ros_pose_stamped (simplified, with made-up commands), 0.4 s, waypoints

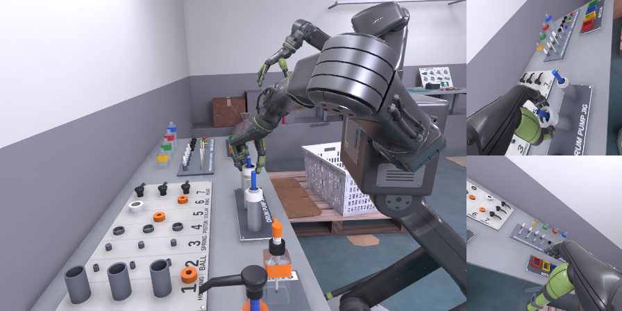R 328 -345 334, 0 0 -100, 100 0 0, 96, tips 15 -12 123, 21 106 124, 4 106 125, -13 107 122, -28 104 102. L 391 93 135, 0 0 -100, -86 52 0, 37, tips 15 -20 124, 24 -71 125, 6 -72 125, -10 -42 56, -22 -42 51. Base. Camera 313 822 413, 16 -94 -31, -99 -15 -4
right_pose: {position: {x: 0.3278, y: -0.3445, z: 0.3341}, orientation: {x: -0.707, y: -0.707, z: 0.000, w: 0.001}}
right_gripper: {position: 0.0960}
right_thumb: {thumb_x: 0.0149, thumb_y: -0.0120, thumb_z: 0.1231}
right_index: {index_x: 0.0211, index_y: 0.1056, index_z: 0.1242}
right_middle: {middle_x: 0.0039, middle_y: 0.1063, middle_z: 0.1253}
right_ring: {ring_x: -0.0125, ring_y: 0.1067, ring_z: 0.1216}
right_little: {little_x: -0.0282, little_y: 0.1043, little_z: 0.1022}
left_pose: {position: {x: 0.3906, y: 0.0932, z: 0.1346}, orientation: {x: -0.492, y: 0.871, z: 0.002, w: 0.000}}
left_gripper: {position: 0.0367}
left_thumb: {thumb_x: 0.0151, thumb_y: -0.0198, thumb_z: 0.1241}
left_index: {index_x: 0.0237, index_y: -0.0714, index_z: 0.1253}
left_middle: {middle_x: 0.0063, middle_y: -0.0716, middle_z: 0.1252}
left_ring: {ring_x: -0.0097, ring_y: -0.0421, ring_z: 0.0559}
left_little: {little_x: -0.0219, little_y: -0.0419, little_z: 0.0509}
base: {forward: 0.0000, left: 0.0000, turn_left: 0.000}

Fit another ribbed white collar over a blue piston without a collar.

right_pose: {position: {x: 0.3279, y: -0.3446, z: 0.3340}, orientation: {x: -0.707, y: -0.707, z: 0.000, w: 0.001}}
left_pose: {position: {x: 0.3932, y: 0.0915, z: 0.1200}, orientation: {x: -0.492, y: 0.871, z: 0.002, w: 0.000}}
left_gripper: {position: 0.0221}
left_thumb: {thumb_x: 0.0161, thumb_y: -0.0320, thumb_z: 0.1219}
left_index: {index_x: 0.0229, index_y: -0.0648, index_z: 0.1247}
left_middle: {middle_x: 0.0062, middle_y: -0.0663, middle_z: 0.1240}
left_ring: {ring_x: -0.0098, ring_y: -0.0420, ring_z: 0.0559}
left_little: {little_x: -0.0216, little_y: -0.0419, little_z: 0.0509}
